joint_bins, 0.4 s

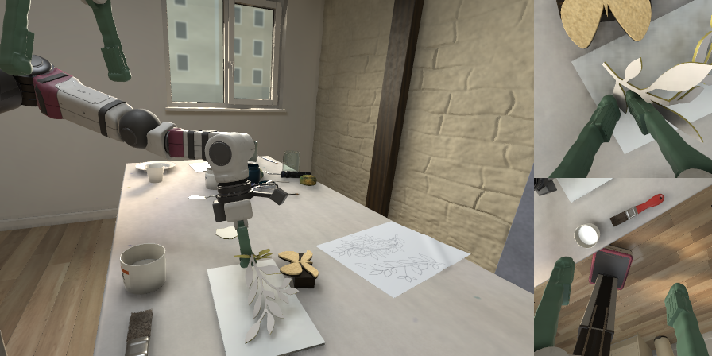R joints 115 8 6 -157 116 -160, 527 2 366, 0 0 -100, 0 -100 0, 100. L joints 63 21 27 -159 78 -153, 641 215 38, 22 -3 -97, 49 -86 14, 9. Torso joints 808. Camera 850 -233 346, -35 89 -28, 93 37 4

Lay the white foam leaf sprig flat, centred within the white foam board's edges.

129 128 127 128 127 127 255 125 128 123 129 120 125 19 128
